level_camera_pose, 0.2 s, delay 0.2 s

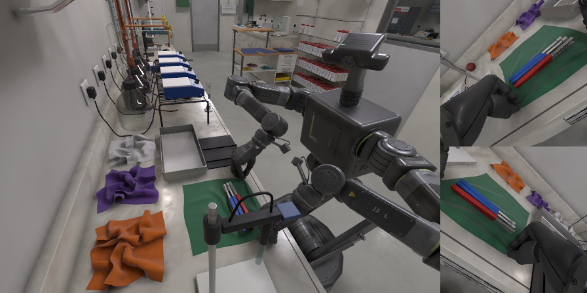R 90 531 567, -4 100 -2, -94 -4 -34, 0, tips 14 38 125, 21 47 124, 4 49 125, -12 47 122, -28 49 110. L 150 531 353, -4 100 -1, 98 4 20, 0, tips 14 -37 125, 22 -49 125, 3 -48 125, -13 -47 122, -28 -49 110. Base. Camera 547, 1 57 82, 100 -2 0
R523633392496600498406496466000t500500500i500500500m500500500r500500500l500500500 L538633338496600499598504520000t500500500i500500500m500500500r500500500l500500500 B500500500

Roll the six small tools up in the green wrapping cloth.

R522632392496600499406496466000t502516495i499494497m501497499 L537632338496600499598504520000t502485495i499507497m501504498l500499500
